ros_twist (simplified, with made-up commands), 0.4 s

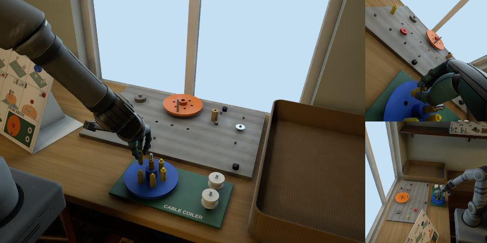R 344 -205 86, 1 1 -100, 100 -8 1, 7, tips 12 28 104, 20 46 106, 5 49 105. Base. Camera -211 -500 613, 78 26 -56, 34 -94 4

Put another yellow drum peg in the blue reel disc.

twist: {linear: {x: -0.010, y: -0.002, z: -0.008}, angular: {x: 0.00, y: 0.00, z: 0.00}}
gripper: {position: 0.000}
thumb: {thumb_x: 0.000, thumb_y: 0.000, thumb_z: 0.000}
index: {index_x: 0.000, index_y: 0.000, index_z: 0.000}
middle: {middle_x: 0.000, middle_y: 0.000, middle_z: 0.000}
cmd_vel: {linear: {x: 0.000, y: 0.000}, angular: {z: 0.000}}
